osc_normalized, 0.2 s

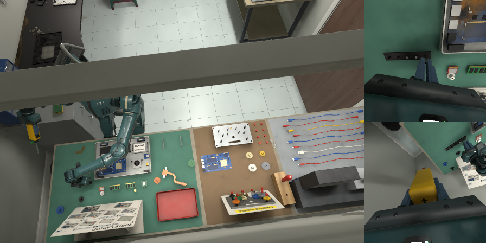R 336 -289 350, 58 -8 -81, 14 99 0, 42. L 533 -34 48, 0 0 -100, -2 100 0, 5. Base. Camera 650 662 1529, -39 -10 -92, -16 99 -3

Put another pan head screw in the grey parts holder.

[0.000, 0.000, 0.000, 0.000, 0.000, 0.000, 0.42, -0.017, -0.002, -0.039, 0.000, 0.000, 0.000, 0.91, 0.000, 0.000, 0.000]
